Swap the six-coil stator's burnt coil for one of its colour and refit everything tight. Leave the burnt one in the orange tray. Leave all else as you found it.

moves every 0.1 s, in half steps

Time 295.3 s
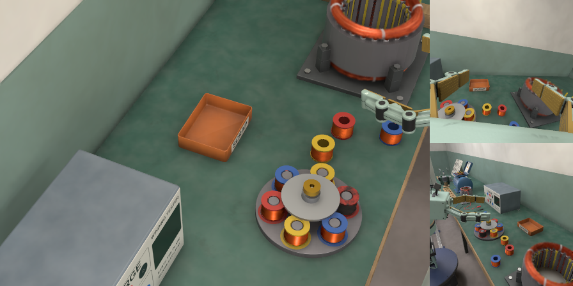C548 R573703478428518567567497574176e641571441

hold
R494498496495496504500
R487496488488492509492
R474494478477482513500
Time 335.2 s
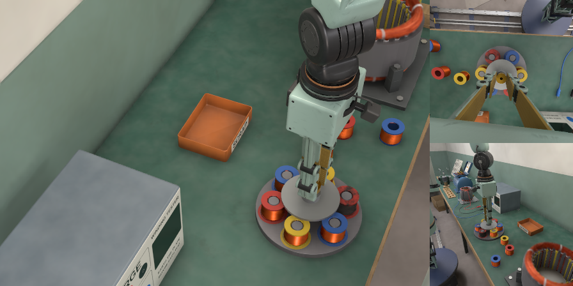C548 R540743449500600500450500414030e554546416

R500500500500458500500
R500500500500430500500
R500498500500420500500
R499498498500418500500
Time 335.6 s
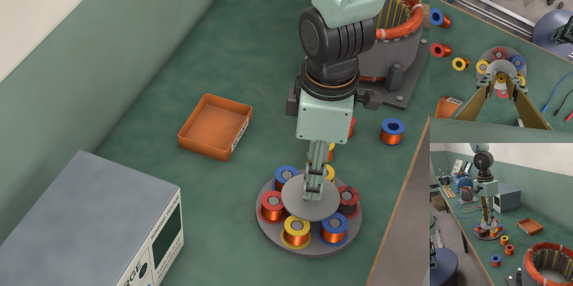C548 R540743449500600500483500401030e555546416

R499498498500418500500
R499498498500418500500
R499498498500418500500
R499498498500418500500
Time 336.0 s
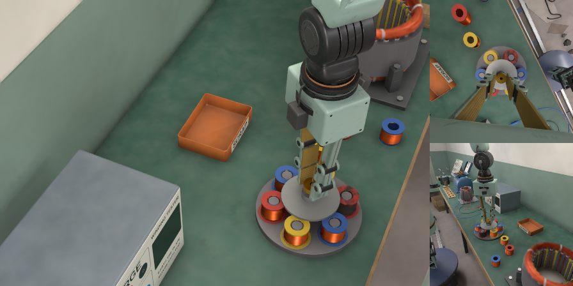C548 R540743449500600500550500414030e554546416

R499496498500418500500
R499496498500416500500
R499496498500418500500
R499496498498418501500
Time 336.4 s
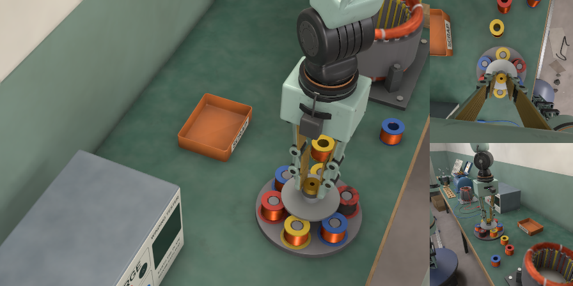C548 R540743449500600501591500459030e554546416

R499498498498418501500
R500500500500418500500
R501498497500428500500
R500498500500458500500
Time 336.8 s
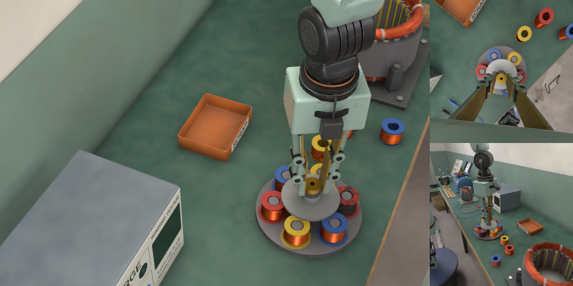C548 R540743449500600500599500517030e555546416

hold
hold
R498486505500506500500
R495470515503516501500
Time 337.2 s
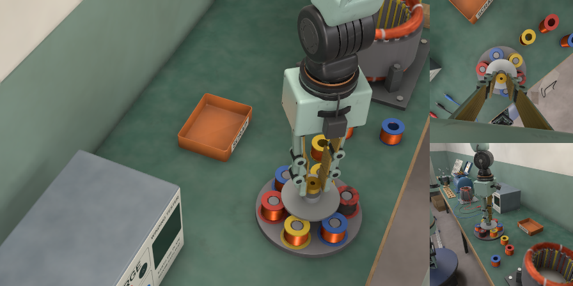C548 R540742449500600500598500522030e555545415

R487466533505536502500
R479476553506554504500
R476486562504566505500
R478496560502572506500
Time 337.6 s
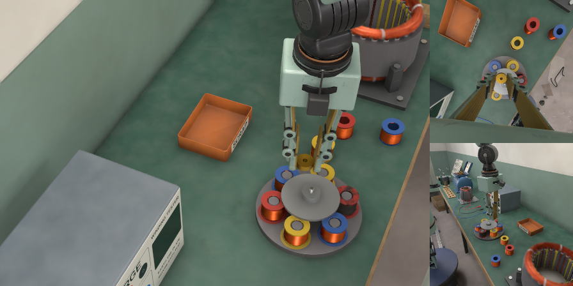C548 R536736459499600503599502485030e556543414

R478504555504574505500
R479510553503574503500
R480514550501574504500
R482518549501574504500
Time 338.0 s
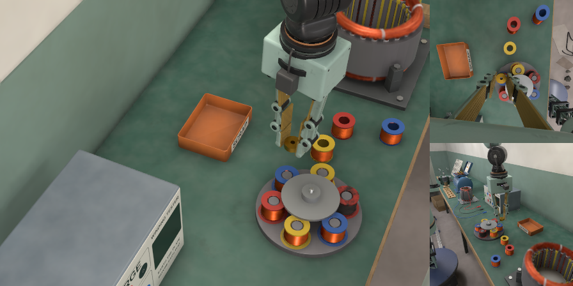C548 R532738471499600504575504434030e554548418

R483524545500574504500
R484532542500574504500
R485542540499574503500
R486548535498572501500
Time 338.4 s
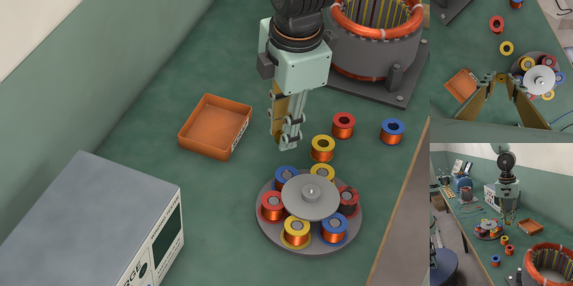C548 R528745480499600502529503404030e552556426

R489552528498562501500
R494550519498550501500
R497538510498532501500
R499524503500518500500
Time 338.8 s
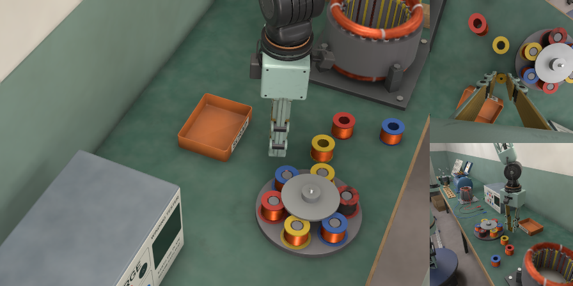C548 R527755485500600500491500400030e549566434

hold
hold
R500500500
hold
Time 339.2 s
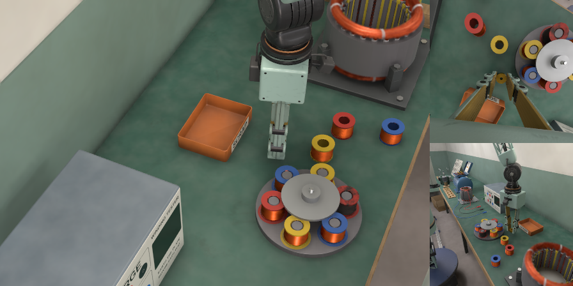C548 R527756485500600500488500401030e548567434

hold
hold
R500510500
R502520499
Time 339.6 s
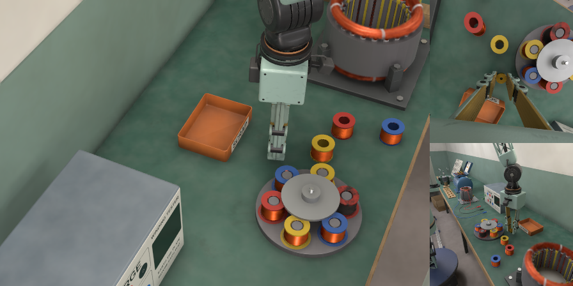C548 R527758485500600500488500401030e548568434

R502524499
R502520499500500500518
R500512500
hold
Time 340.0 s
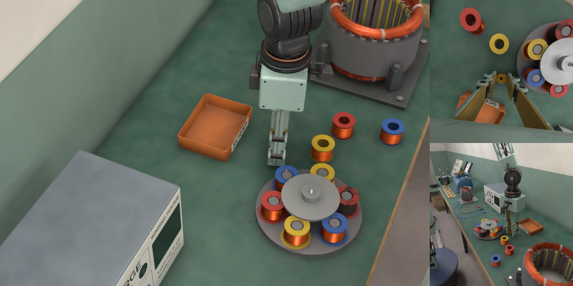C548 R527761485500600500488500401036e547571437

hold
hold
hold
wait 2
R500482500500502500500
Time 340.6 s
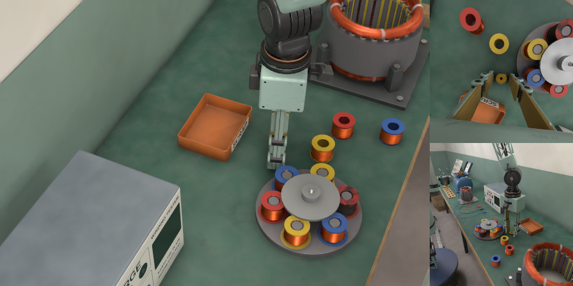C548 R527761485500600500488500401048e547571437

R500462500498508501500
R501444497498532507500
R502442495497558514500
R507444489492574518500
